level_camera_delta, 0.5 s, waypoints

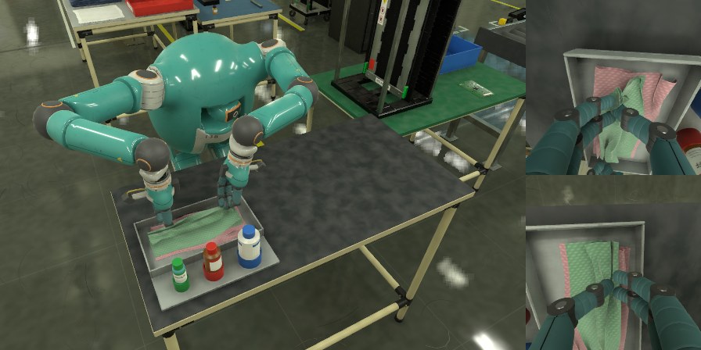R -243 726 663, -7 99 13, -44 -15 89, 0, tips 0 -8 145, 12 7 147, -12 7 147. L -90 729 726, -25 97 -4, 44 8 -90, 0, tips 0 7 146, 12 -6 147, -12 -3 148. Base. Camera 798, 1 66 76, 100 -1 0

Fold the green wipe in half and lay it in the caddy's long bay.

R494512478502500501525t500486500i500513500m500514500 L500500500t500483492i500513494m500514493 B500500500
